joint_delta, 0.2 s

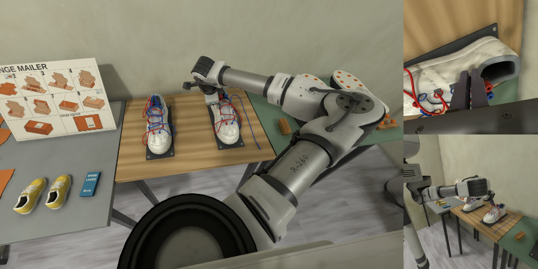R joints 67 100 -97 111 -109 77 -37, 774 -154 119, 35 -26 -90, 93 -3 37, 4. Torso joints 616. Base. Head -9 54. Camera 243 -12 618, 59 -10 -80, -16 -99 0

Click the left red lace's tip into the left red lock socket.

R518483549492590474414496 B500500500
